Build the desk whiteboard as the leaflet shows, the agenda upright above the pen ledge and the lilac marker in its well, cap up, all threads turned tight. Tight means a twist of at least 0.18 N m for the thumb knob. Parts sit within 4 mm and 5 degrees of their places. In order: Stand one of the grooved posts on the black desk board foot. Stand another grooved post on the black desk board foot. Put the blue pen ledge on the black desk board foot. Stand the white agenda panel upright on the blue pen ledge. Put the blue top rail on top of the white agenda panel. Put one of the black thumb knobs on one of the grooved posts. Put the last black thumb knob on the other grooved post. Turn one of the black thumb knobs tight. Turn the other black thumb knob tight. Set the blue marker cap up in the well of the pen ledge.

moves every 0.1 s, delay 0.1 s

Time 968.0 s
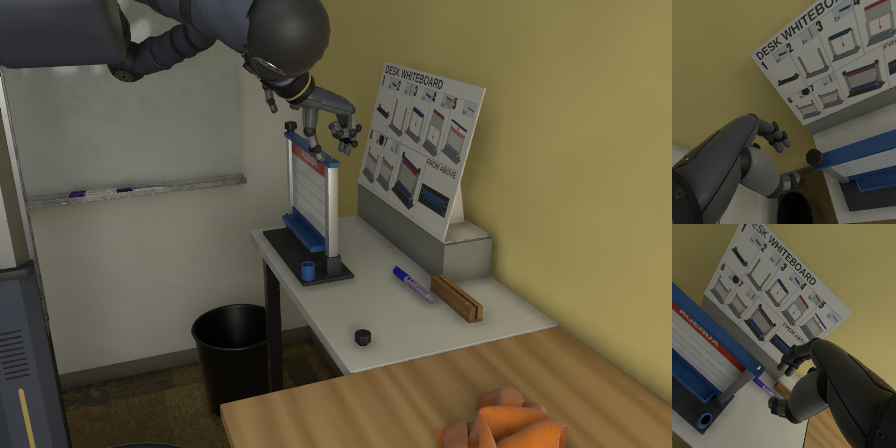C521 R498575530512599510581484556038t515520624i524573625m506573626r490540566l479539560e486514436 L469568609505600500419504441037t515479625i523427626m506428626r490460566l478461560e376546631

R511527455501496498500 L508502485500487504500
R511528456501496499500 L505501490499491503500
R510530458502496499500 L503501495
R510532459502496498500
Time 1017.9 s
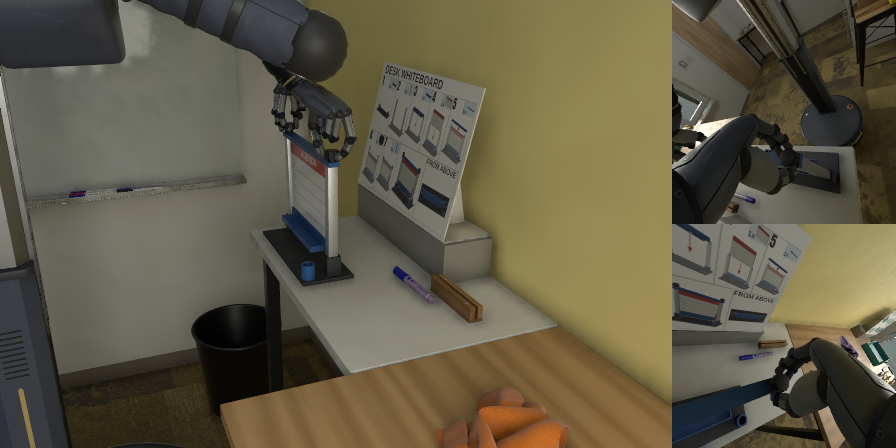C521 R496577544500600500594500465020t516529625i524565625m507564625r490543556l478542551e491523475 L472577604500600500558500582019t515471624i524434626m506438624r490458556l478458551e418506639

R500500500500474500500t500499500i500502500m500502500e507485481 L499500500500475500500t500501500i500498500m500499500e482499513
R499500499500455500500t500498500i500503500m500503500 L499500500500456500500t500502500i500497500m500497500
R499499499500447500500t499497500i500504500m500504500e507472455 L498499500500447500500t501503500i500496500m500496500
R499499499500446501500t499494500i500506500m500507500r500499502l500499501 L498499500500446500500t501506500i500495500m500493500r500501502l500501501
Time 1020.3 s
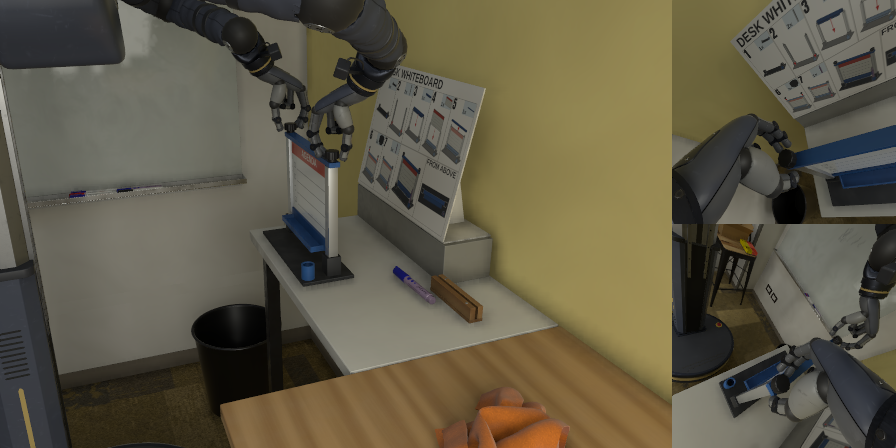C521 R496577544500600501409500540036t515521625i523572625m507572625r490540566l478539559e497506469 L472577603501600499436500423035t515478625i524429625m506428625r490460566l479461559e404518643

R500500500499445499500e499496554 L499500498501480501500
R500499500499457499500
R500498501499479499500
L499500500
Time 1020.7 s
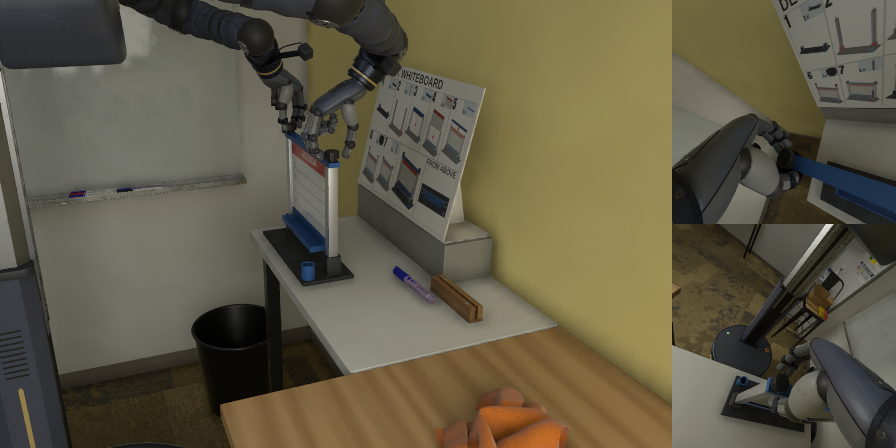C521 R497577544499600501403499476036t515521625i523572625m507572625r490540566l478539559e497505484 L472577603500600500460500408035t515478625i524429625m506428625r490460566l479461559e408520640

hold
hold
hold
hold
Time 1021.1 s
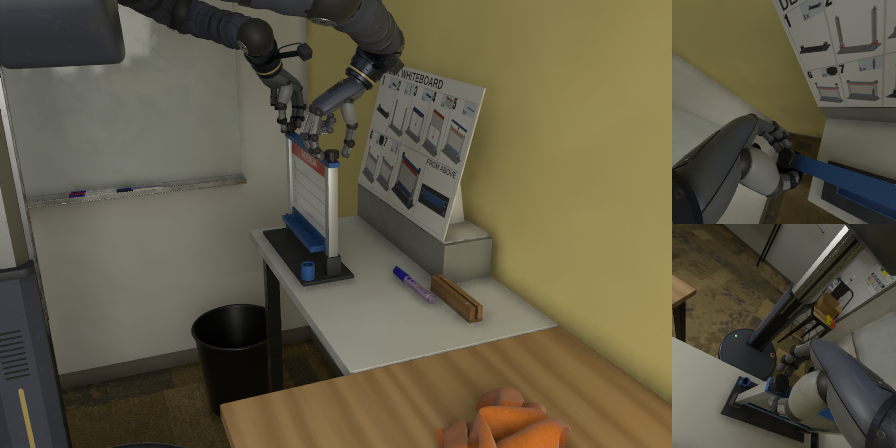C521 R497577544500600500404500471036t515521625i523572626m507572625r490540566l478539559e496505485 L472577603500600500460500408035t515478625i524429625m506428625r490460566l479461559e408520640

R499500501 L500500501
R500500500 L500500500
hold
hold
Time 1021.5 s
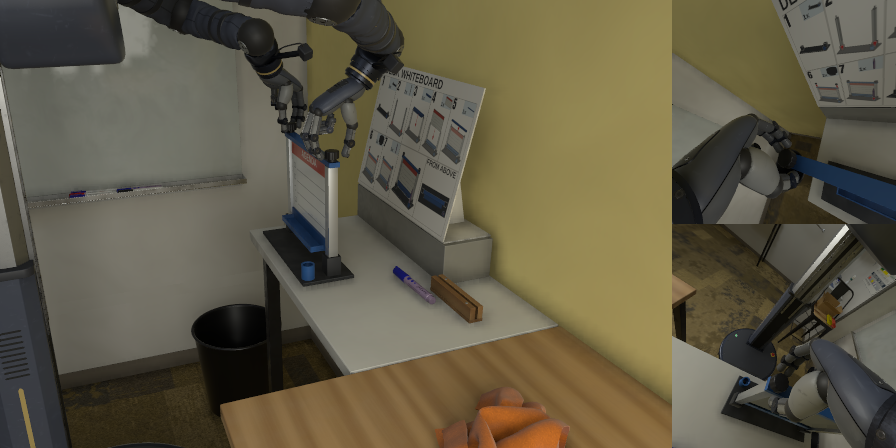C521 R496577544500600500404500471036t515521625i523572625m507572625r490540566l478539559e496505485 L472577603500600500460500408035t515478625i524429625m506428625r490460566l479461559e408520640

hold
Rt500506500i500495500m500495500 Lt500495500i500503501m500503501
R499500500500501500500t500512500i500488500m500489500 Lt500489500i500511501m500511501
Rt500506498i500497499m500497499 L500500500500501500500t500495499i500501500m500501500
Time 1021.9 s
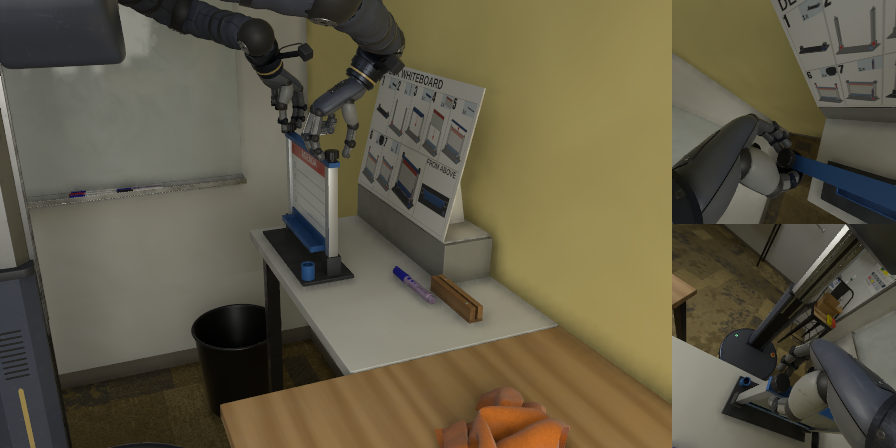C521 R497577544500600500404500471033t515523625i523571626m507571625r490540566l478539559e496505485 L472577603500600500460500409033t515477625i524429625m506429625r490460566l479461559e408520640

R500500500500505500500t500503500i500497500m500497500 L500500500500505500500t501489497i499505498m500505498r500500498l500500498
R500500499500524500500t501505498i500497499m500497499 L500500500500524500500t501485496i499506498m500506497r500500497
R500500499500544500500t501510498i499493499m499494499r500500498l501500498e503501460 L500499500500544500500i499508498r500500497l501500497e471478524
R499500499500554500500t502516496i499491498m499492497r500500497 L499499500500553500500r500500497
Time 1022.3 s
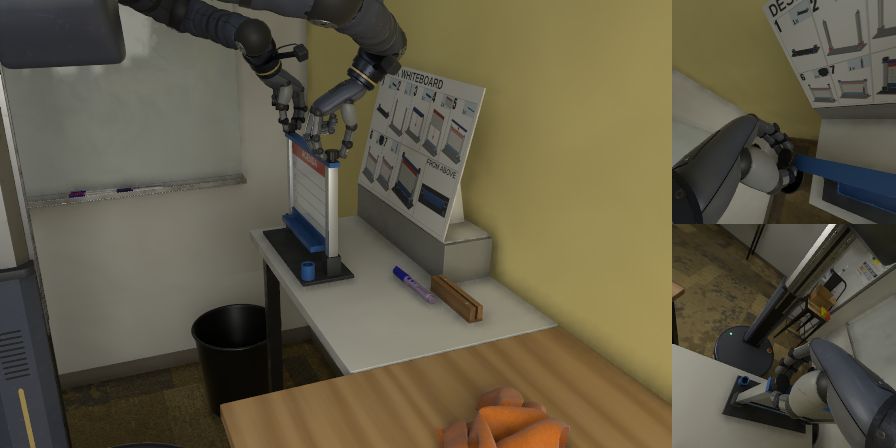C521 R497577544500600500401500488022t514528625i524566626m507565626r490540566l478539559e497506481 L472577603499600500445500416021t515470624i524434625m506434625r490460564l479461558e405518642

R499499499500555500500r500500497l501501497e499498448 L499499500500555500500r500500497l501499498
R500500499501554500500r500500497 L499499500499554500500r500500497l500500498
R501500499501553500500r500500497l500500498 L499500500499552500500r500500497l500500498e478469514
R500499499501544500500t503514496r500500497l500500498e496485466 L500500501499544499500
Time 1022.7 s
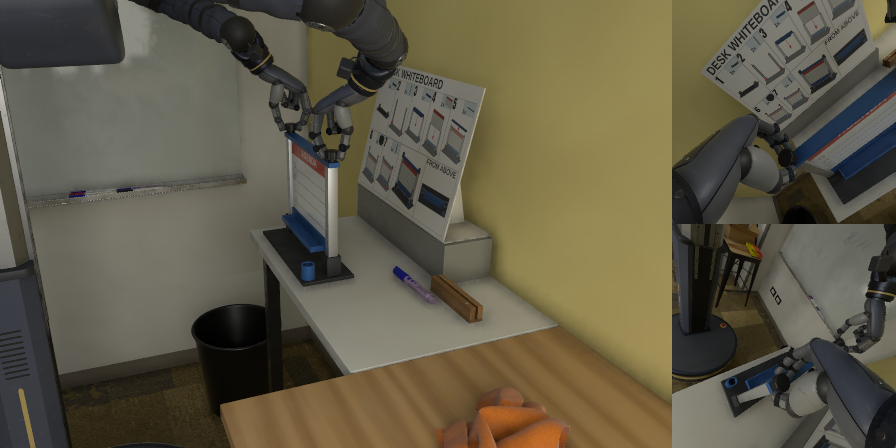C521 R497577544500600499423501563020t514529624i524564626m506564625r490540562l479540556e497505460 L472577603498600501402499481021t515470624i524434625m506434625r490460561l479460555e391507652

R500500500501534500500e500476483 L500499501499534499500r500499497l500499498
R500500500500530500500r500501497l500501498e503468495 L500499501499529500500
R500500500500528499500e504464502 L500500501499528500500
R500500500501524499500 L501500501499525500500r500499499l500499499
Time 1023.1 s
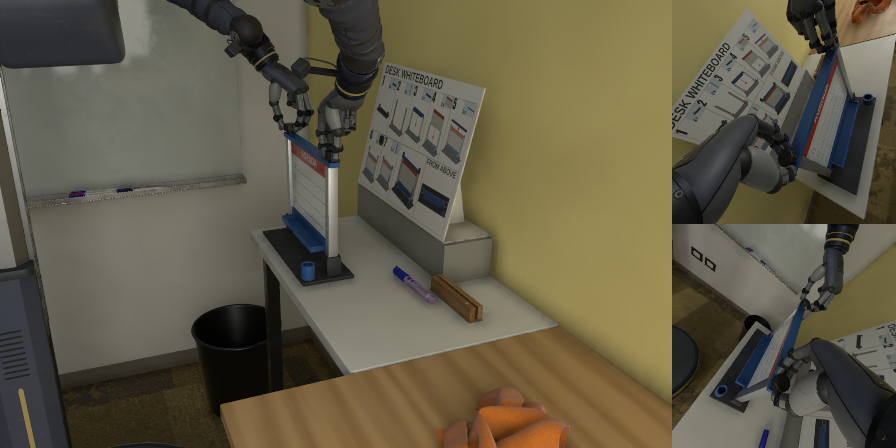C521 R497577543500600499470501595020t514529624i524564626m506564625r490540559l479541554e497495451 L471577603499600501407499537021t515470624i524434625m506434625r490459557l479460553e389496654

R499500499501521500500r500501498l500501498 L501499501500521500500
R499500499500520501500 L501499500500520500500
R499500500500520501500 L500500499500520500500r499499499l500499499e499515499
R499500500500521500500r499501499 L500500499500520500500
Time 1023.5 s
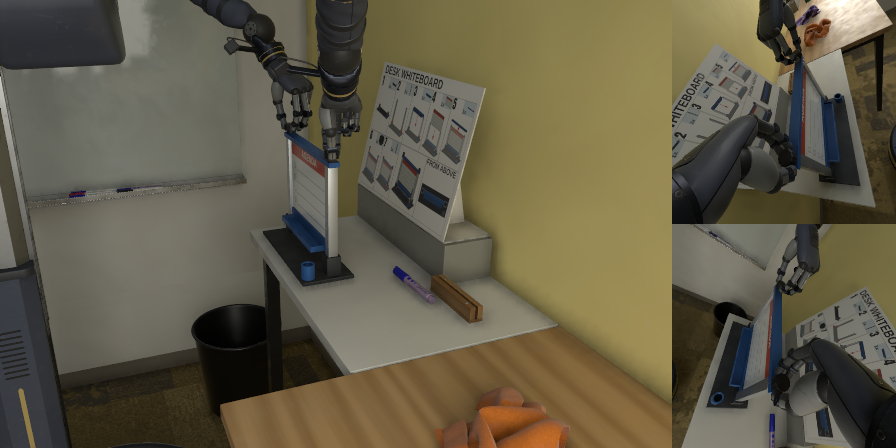C521 R496577543500600500503500600020t515529624i524564626m506564625r490542557l478542551e497486452 L472577604499600501425499566021t515470624i524434625m506434625r490459557l478459552e393492653

R499500500499526500500 L500500500500525500500e502524496
R500500500499535500500 L500500500500535500500e510529492
R501500500500543499500 L500500500499543500500
R501500500501549499500e498532516 L501500500499549500500
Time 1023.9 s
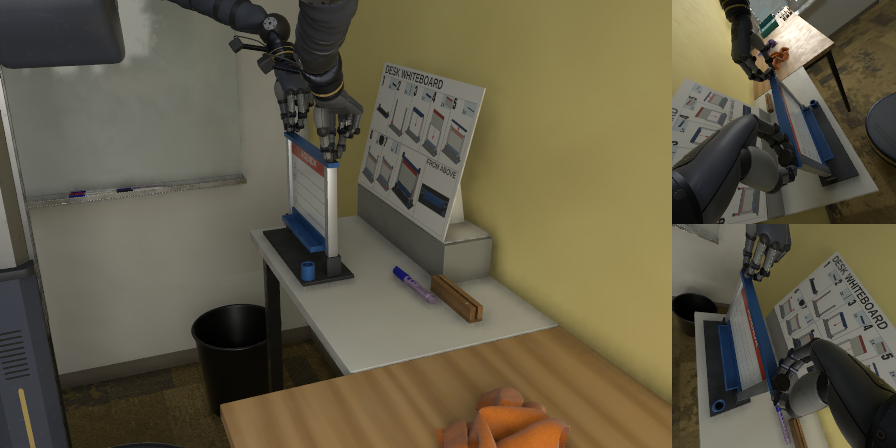C521 R496577543499600499542501591020t514529624i524564626m506564625r490542556l478542551e495498447 L472577604500600501457499590021t515470624i524434625m506434625r490458556l478458551e395503651

R500500501500553499500 L501500499500553500500
R500500501500555500500e501528542 L501500499501555500500
R500500501500556500500 L501500500501551501500
R499500501499556500500e495527549 L500499501501532501500
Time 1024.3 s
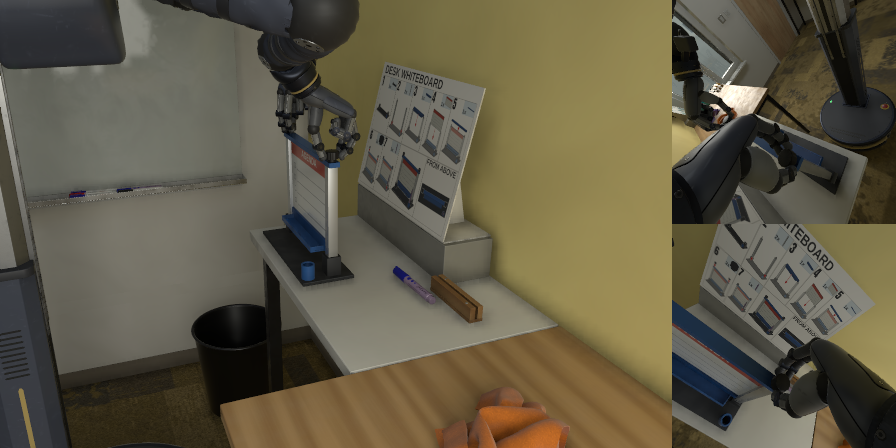C521 R496577544499600501594500534020t514529624i524564626m506564625r490542556l478542551e495511458 L472577603500600500533500594021t515470624i524434625m506434625r490458556l478458551e411507643

R498500500498552500500
R498500501498532500500 L499500501
L499500501500500500500
R499500499
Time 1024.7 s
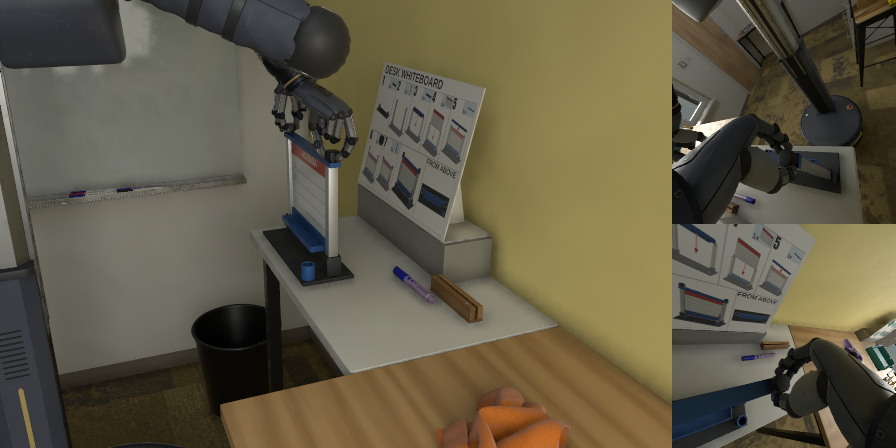C521 R496577544500600501594500465020t514529624i524564626m506564625r490542556l478542551e492522475 L472577604500600500558500581021t515470624i524434625m506434625r490458556l478458551e418507639

hold
Rt503514496i498491497r500501500
hold
hold
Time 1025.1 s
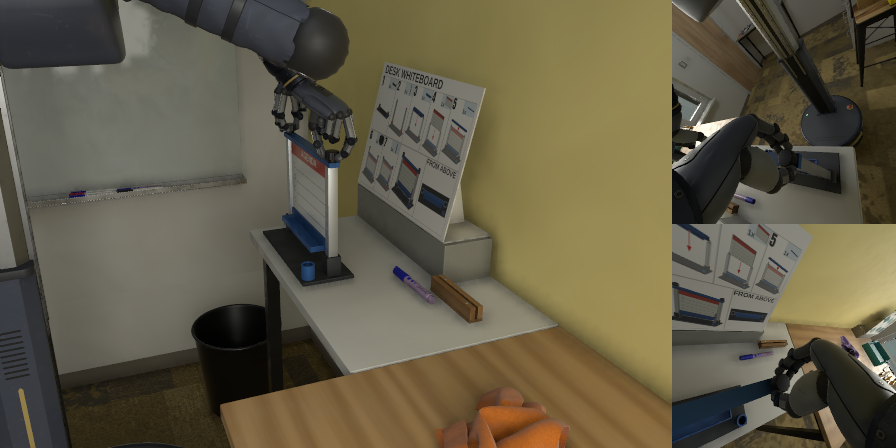C521 R496578544500600500594500465020t515529624i524564626m506564625r490542556l478542551e492522475 L472577603500600500558500581021t515470624i524434625m506434625r490458556l478458551e418507639

R500499500500499500500t501508498i499496499m500497499 L499499500500498500500t500493498i499503499m500503499
R500499500500493500500t500501500i501500500m500500501r500499500 L500499499500493500500t501500500i500500501m500501500
R500499500500474500500t500499500i500502500m500502500e507485481 L500499499501475500500t500502500i500499500m500499500e482498513
R500499499500455500500t500498500i500503500m500503500 L499500500501456500500t500503500i500497500m500497500
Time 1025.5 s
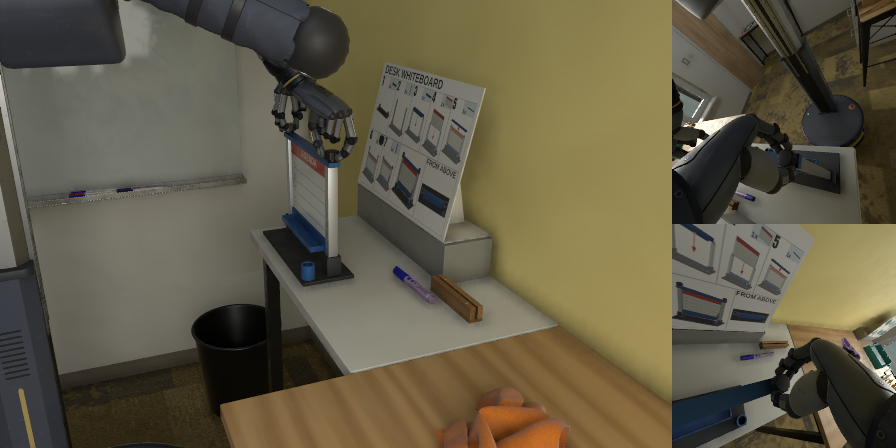C521 R496577544500600500595500470021t515528625i524565626m506565626r490543556l478542551e492521474 L472577603500600500554500584022t515470624i524433626m506434625r490458556l478458551e417507639

R499500498500447500500t500497500i500504500m500504500e506473455 L498500501500447499500t500503500i500496500m500496500e456497525
R498500499500446500500t500494500i500506500m500506500r500499502l500499501 L498499500500446499500t500506500i500495500m500495500r500501502l500501501
R499499499501450500500r500497503l501498505e499476460 L499498500499449499500t500505500i500498500m500497500r500502506l501502504
R500500499501454501500t500497500r500499506l500499503 L500500500500454499500r500501505l500501503e469486514
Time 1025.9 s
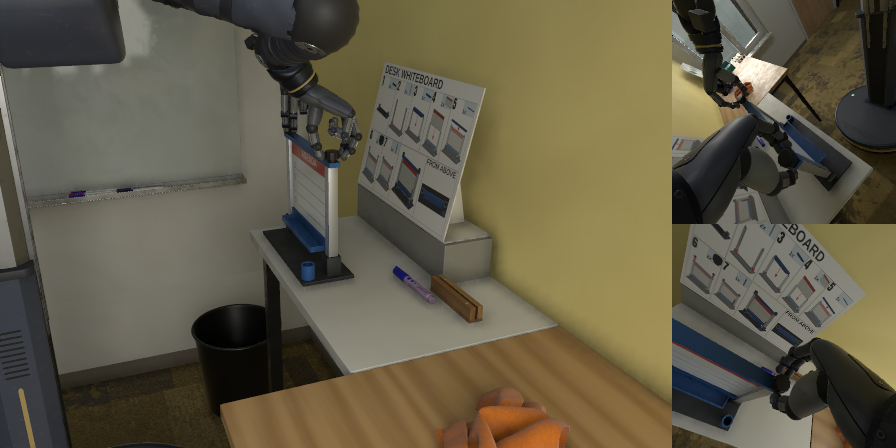C521 R496578544500600499586500550033t515523625i524571626m506571626r490541557l478541552e495508453 L472577604499600501475499597033t515476624i524429626m506429625r490459557l478458552e396505650

R501500499501459501500l501498503 L500500500500460499500l501502505
R501500499501467500500r500500503l501498503 L500499499499467499500r500500502l500500503e487486506
R501500499501472500500r500500502 L500500499499472500500r500500502l500500503
R500500500500473501500r500500502e504475502 L499500500500473500500r500500502l500500502e497490502
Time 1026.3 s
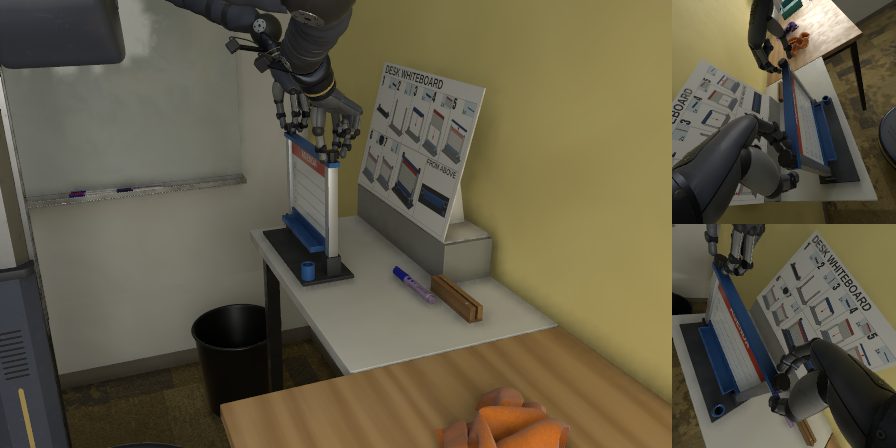C521 R496578543501600500546500589036t515521625i524572626m506572626r490540563l479539557e495499447 L472577603499600500427499568035t515478624i524429626m506428625r490460562l478460557e390499654

R500499500500475501500i500499500r500500502l500500502 L499500500500475500500r500500502
R501499500500479500500r500500502 L500499500500479499500r500500502
R500500500500481500500 L500500500500481500500r500500502l501500501
R500500500500482500500l500501501 L500500500500481500500
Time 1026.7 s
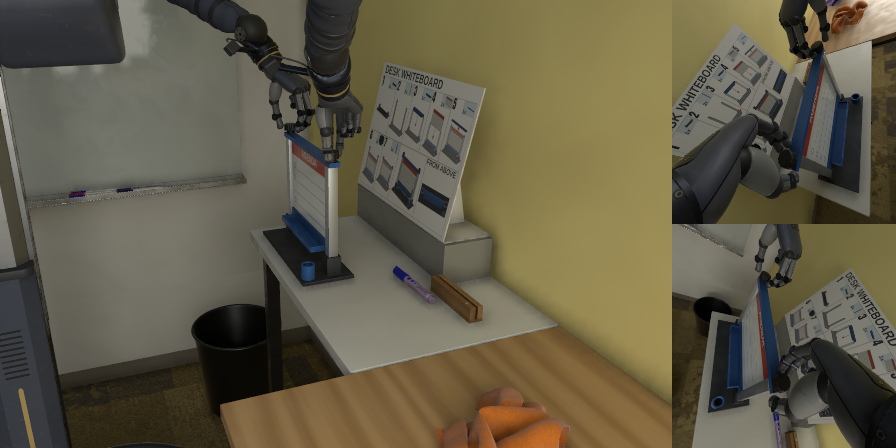C521 R496578543500600499511501599036t515521625i524572626m506572626r490540565l479538559e497488451 L472577603500600500408499539035t515478624i524429626m506428625r490460565l478460559e388500654

R502499500500483500500e503487511 L500500500500481500500e498507500
R501500500500482500500 L500500499500482500500l500501501
R500500500500478500500e498527492 L500500498501480500500e501505500
R500500500500473500500e496541491 L500500499501473500500e505517495
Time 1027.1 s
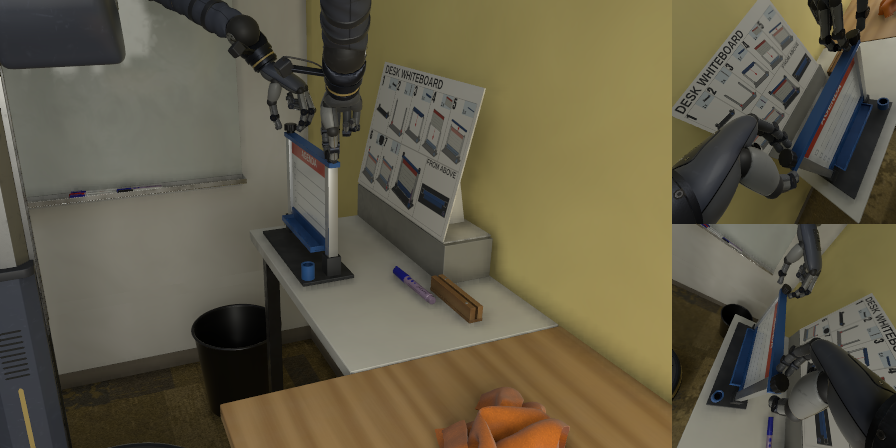C521 R497577544501600499488501599036t515521625i524571626m506572626r490540566l478539560e498485454 L472577603499600500401499515035t515478624i524429626m506428625r490460566l479461559e387502653

R500500499500469501500e496541499 L501499499500468500500
R500500499500464501500 L500500499500465500500
R500500501500456500500 L501500500501457500500
R500501502500449500500 L501501500500450500500e536524479
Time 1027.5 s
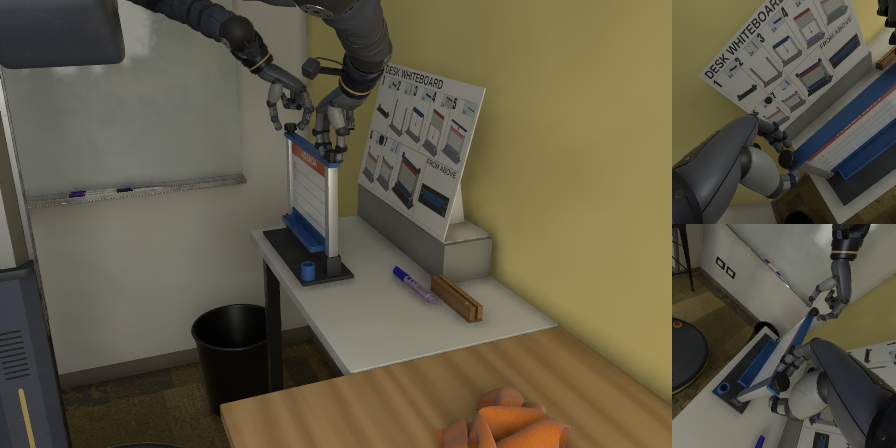C521 R497577543500600500445500583036t515521625i524571626m506572626r490540566l478539560e496501454 L472577603500600500405500469035t515478624i524429626m506428625r490460566l478461560e391510651

R500500501500446500500 L501501500500446500500
R501500501500445500500 L500501499501451501500
R501500500500445499500e500498554 L499500498501471501500
R500500500499450499500 L499500499501490501500
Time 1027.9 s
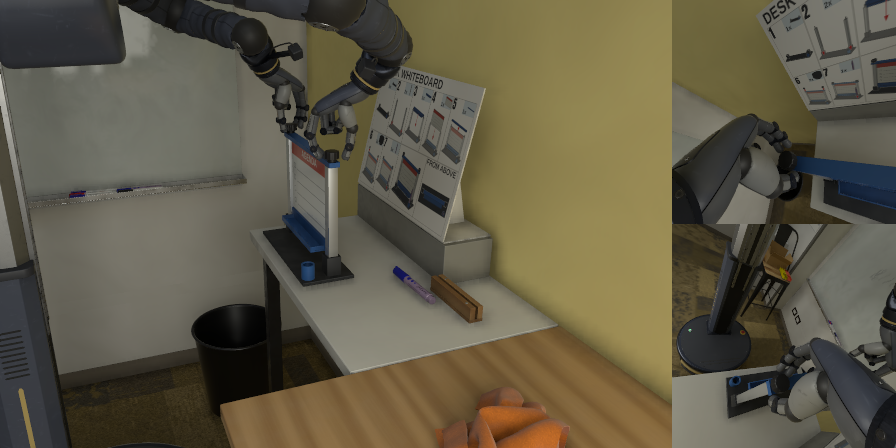C521 R497577544499600501402499518036t515521625i524571626m506572626r490540566l478539560e497506473 L472577603500600500452500412035t515478624i524429626m506428625r490460566l478461560e406521641

R499499501499470499500
hold
hold
hold
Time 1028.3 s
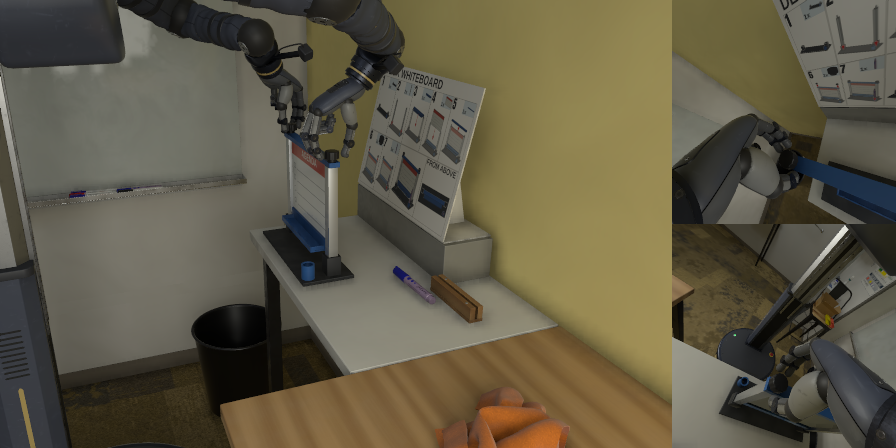C521 R496577544499600500404499472036t515521625i524571626m506572626r490540566l478539560e496505485 L472577603500600500460500408035t515478624i524429626m506428625r490460566l478461560e408522639

hold
Rt500502500i500498500m500499500 Lt500499500i500502500m500501500
Rt500510500i500490500m500490500 Lt500491500i500510500m500509500
Rt500505499i500498499m500498499 Lt500496500i500502500m500502500l501500499
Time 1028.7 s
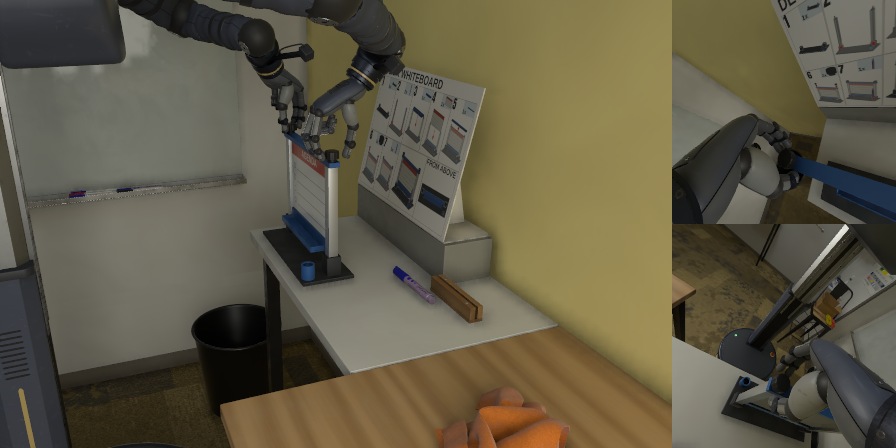C521 R497577544500600500404500472035t515522625i524571626m506572626r490540566l478539560e496504485 L472577603499600501460500408034t515478624i524429626m506428625r490460566l478461560e408522639

R500500499500501500500t501515496i499493498m500493497r500501498l501500498 L500500500500501500500t501486497i499507498m500506498r500500498l501499498
R501500499500505500500t502524492i498488496m500489495r500500497 L500500500500505500500t502478493i498511496m499510496r500500497l501500497
R500500499500523500500t502518495i498489498m500491498r500500497l501500497e503500481 L500500500500523500500t502482495i499510497m499509497r500500497l501500497e485486515
R499500499500543499500t502517495i498489498m500491498r500500497 L499499500499542500500t502483494i499511497m500509497r500500497
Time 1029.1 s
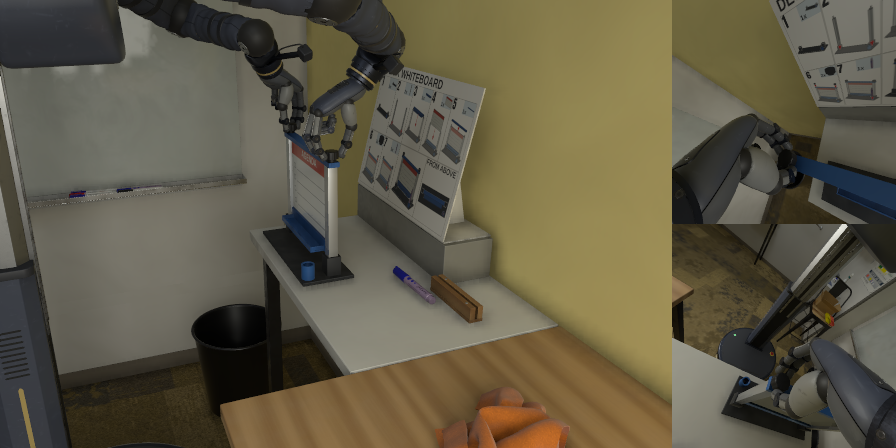C521 R497577544500600500403500475020t515531623i524566625m506566624r490540564l479539558e497505484 L472577603499600500457500410020t515470624i524435625m506434624r490460564l479461558e407522639

R499500499500551499500t503521493i498488497m500490497r500500497l501500498e502501452 L498499500499551500500t501480493i498512497m500509497r500500497l501500497
R499500499500553500500t504524491i498487495m500489495r500500497l500500498 L498500500500552500500t501477491i498513496m500511496
R500500499501553500500t504527489i498486495m500488495r500500497l500500498e497496450 L500500500500552500500t501474490i497514495m500512495r500499497l500500498e468473519
R501500499501552500500t504529488i498485495l500500498 L500500500499552500500t502473489i497515495m500513495l500500498
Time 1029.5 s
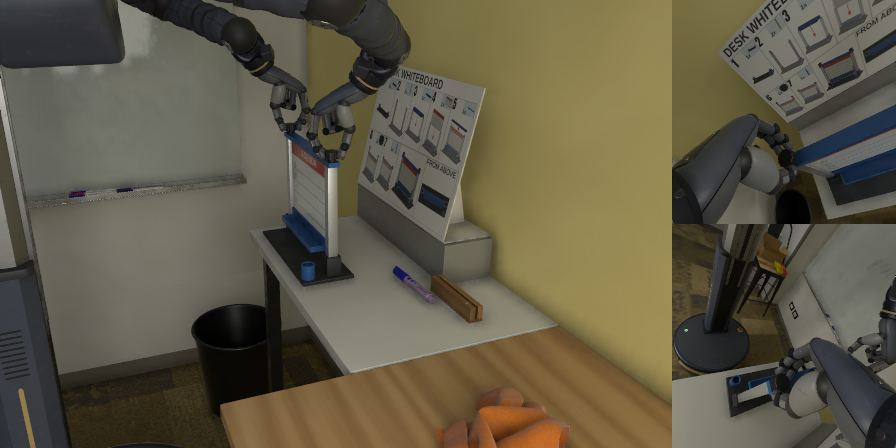C521 R496577544501600499410501544019t514530624i524564625m506564624r490540561l479539555e497505466 L472577603499600501409499459019t516469624i524435625m506435624r490460560l479461555e394512649

R500500499501545501500m499488495r500501497l500501498e496487465 L500500501499545500500r500499497e487471510
R500500500501538500500l500501498e498482478 L499500501499537500500i498515495l500499498
R500500500500534499500 L500500501499533500500
R500500500501530500500e501477494 L500500501499529500500t502473489r500499499l500499499
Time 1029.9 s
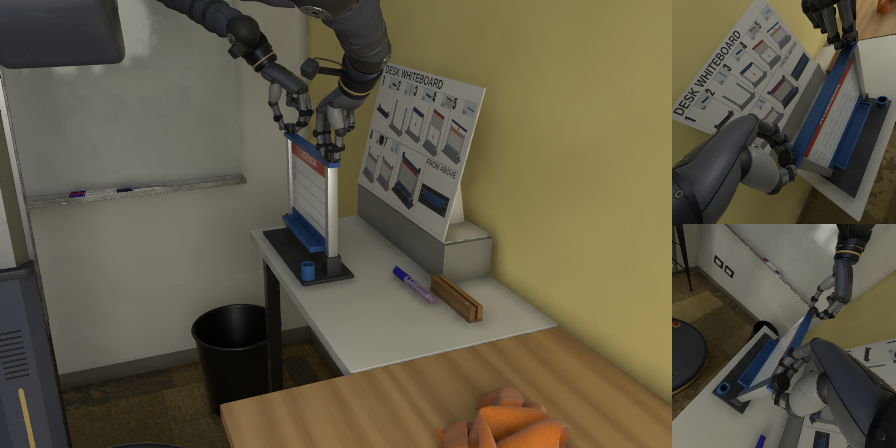C521 R497577543500600499458501591018t514531624i525564625m506565624r490541557l479540552e496499451 L472577603499600501403499525019t516469624i523435625m506435624r490459557l479461552e388500654

R499500500501527500500t505527489m500487495r499501499l500501499e500484495 L501500501499526500500
R499500499500525500500e498500493 L501500501499525500500
R499501500500525501500e494519487 L501500500500525500500r499499499l500499499e503508499
R499500500500529500500r500502499e489537484 L500500500500529500500e501524497
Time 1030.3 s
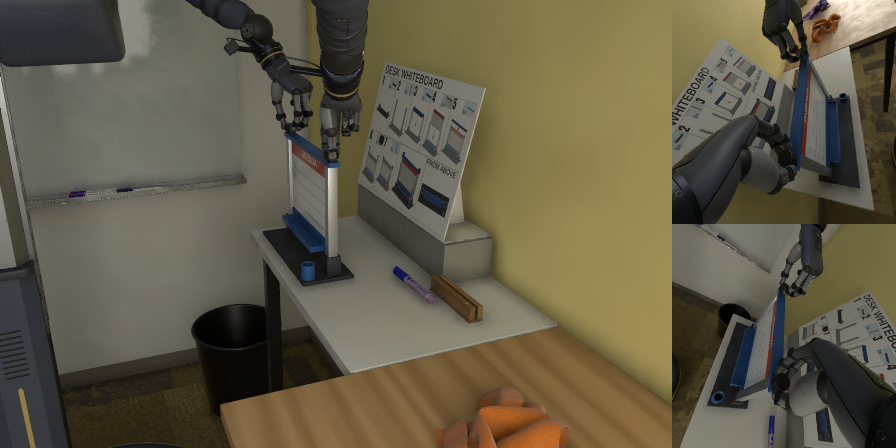C521 R496578543500600500504500600018t515531624i525564625m506564624r490542556l478541551e495497446 L472577604500600500424499566019t516469624i524435625m506435624r490458557l478460551e392495653

R499501500500536500500e485549487 L500500500500535500500e505532493
R501501500500541499500e485550496 L500500500499537500500e511529491
R501500500499547499500 L500499499499524500500
R501500501500548500500
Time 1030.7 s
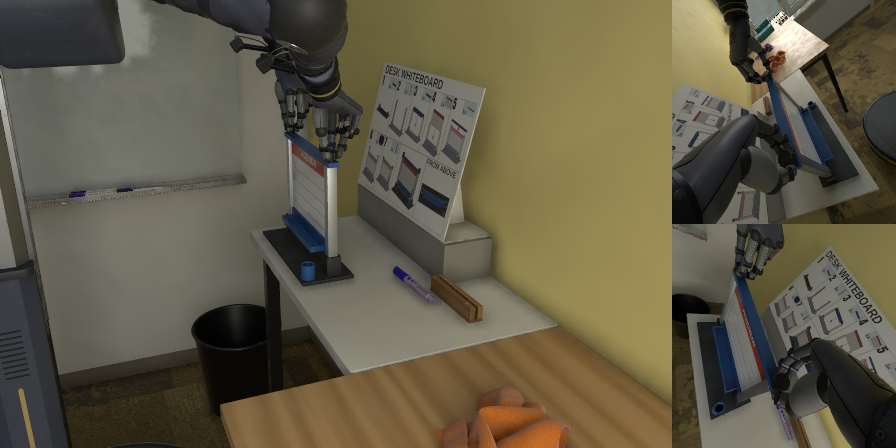C521 R496577543500600500548500588019t515531624i525564625m506564624r490543556l478541551e490512443 L472577603500600500460500592019t516469624i524435625m506435624r490457556l478459551e395505651

R500500501500531499500
R499500500499511499500
R500500499499502500500
hold
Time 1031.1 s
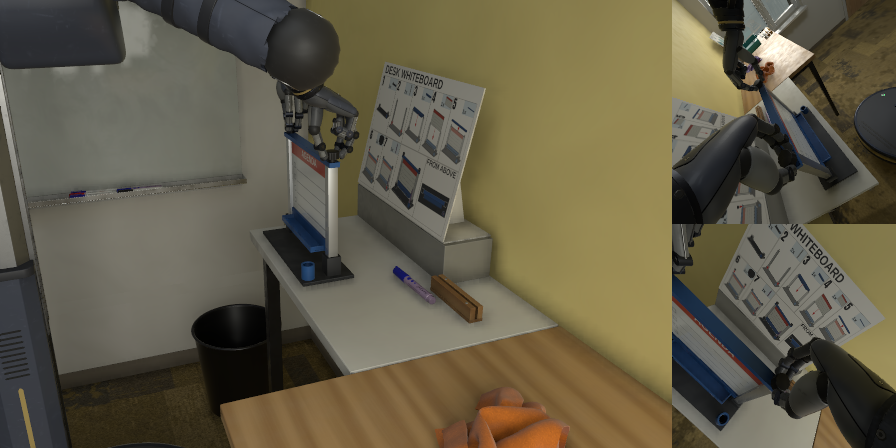C521 R496577544500600500582499557019t515531624i525564625m506564625r490543556l478541551e489521449 L472577604500600500467500594019t515469624i524435625m506435625r490457556l478459551e396506650

hold
R500500500
hold
L499499500
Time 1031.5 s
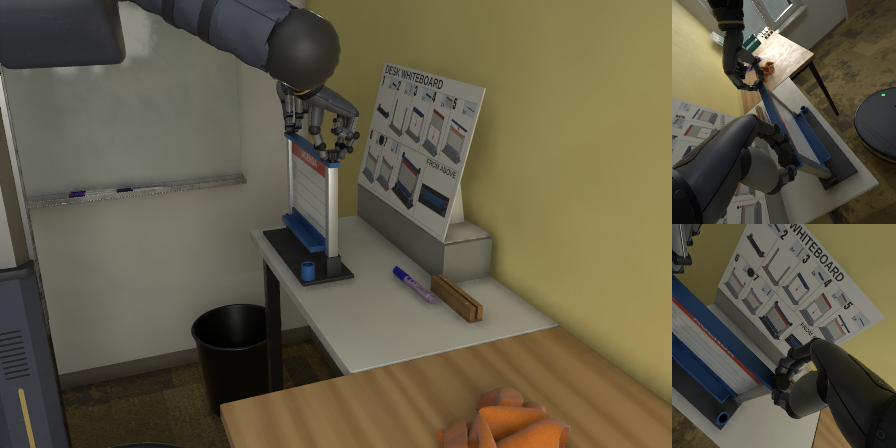C521 R496577544500600500582500557019t515531624i525564625m506564624r490543556l478541551e489521449 L472577603500600500467500594019t516469624i524435625m506435625r490457556l478459551e396506650

hold
Lt501473489
hold
hold
R500500500500520500500 L500499500500516500500
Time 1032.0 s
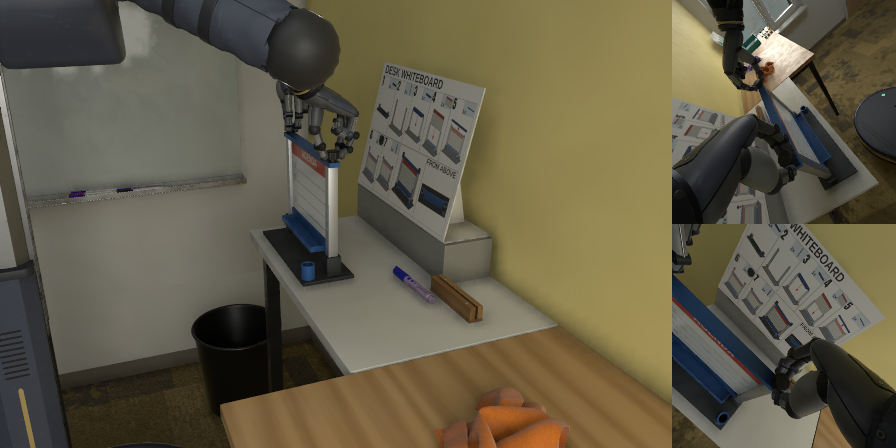C521 R496577544500600500582500557019t515531624i525564625m506564624r490543556l478541551e489521449 L472577603500600500467500594019t515469624i524435625m506435625r490457556l478459551e396506650

R500501500500536500500e498518529 L500500500500529500500t500480493i499511497m499509496l500499500
R500501501500526500500 L501500500500521500500t500482494i499510497m499509497r500499500
hold
R499500499500502500500
